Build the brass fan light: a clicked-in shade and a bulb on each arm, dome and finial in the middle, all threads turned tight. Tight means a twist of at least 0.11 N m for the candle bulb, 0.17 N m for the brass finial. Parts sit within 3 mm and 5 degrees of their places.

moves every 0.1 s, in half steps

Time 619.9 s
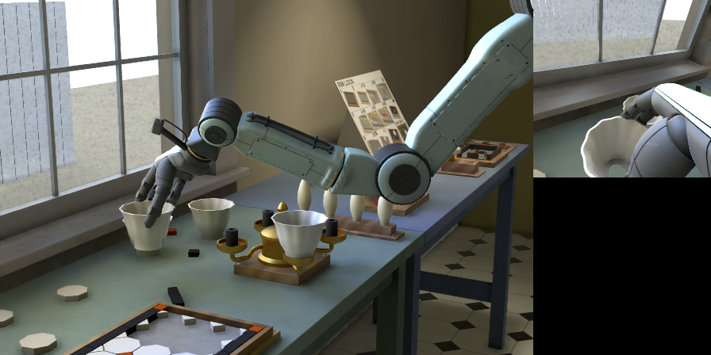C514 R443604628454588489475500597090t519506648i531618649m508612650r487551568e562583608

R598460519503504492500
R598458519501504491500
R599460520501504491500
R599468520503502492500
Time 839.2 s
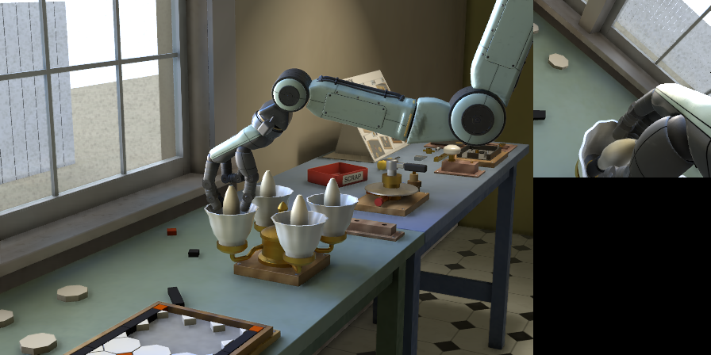C514 R481603637500600501407500536036t519529649i531584650m508584650r487549580e595556615

R502502501498444499500
R502502501498442499500
R499500502500440500500
R499500502499440502500
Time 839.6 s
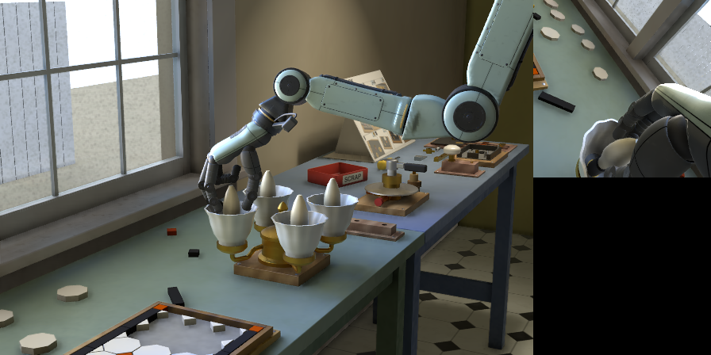C514 R481603637500600501400500492036t519529649i531584650m508584650r487549580e593555619

R499500502498440499500
R499500502498436499500
R499500502498430499500
R499500502498426499500
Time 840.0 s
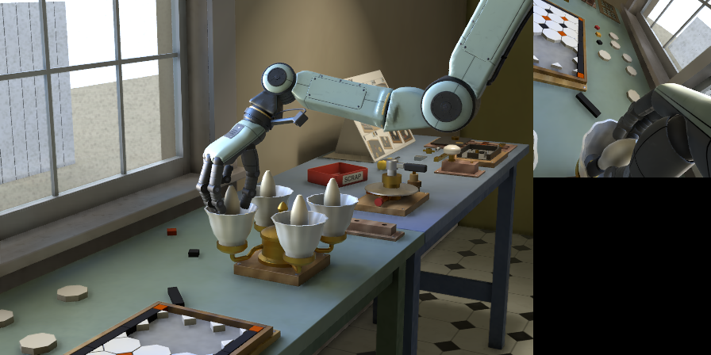C514 R481603637499600500416500446037t519529649i531584650m508584650r487549580e584551625

R499500502500422500500
R500500500501422498500
R500498500499424497500
R498498499499428497500
